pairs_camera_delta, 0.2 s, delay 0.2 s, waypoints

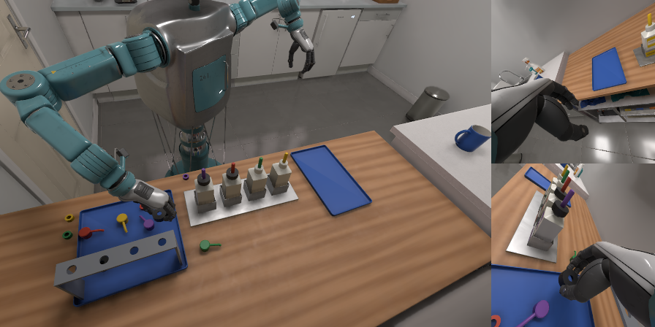R -244 141 658, -10 66 74, 98 21 -6, 30, tips 15 23 124, 24 69 125, 6 69 125. L 216 -398 958, -10 66 74, -81 -48 32, 46, tips 15 -16 124, 23 -77 125, 6 -77 126. Base. Camera 710, 10 -66 -75

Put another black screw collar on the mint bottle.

R: position x=+46 y=-34 z=-13 rotation rx=+2.0 ry=-10.6 rz=-12.2 grip=-14 thumb thumb_x=+0 thumb_y=+11 thumb_z=-2 index index_x=-1 index_y=-5 index_z=-1 middle middle_x=+0 middle_y=-6 middle_z=-2 | L: position x=+0 y=+0 z=+0 rotation rx=+0.2 ry=+0.4 rz=+0.7 grip=-1 thumb thumb_x=+0 thumb_y=+0 thumb_z=+0 index index_x=+1 index_y=+0 index_z=+0 middle middle_x=+0 middle_y=+0 middle_z=+0 | base forward=+0 left=+0 turn_left=+0.0
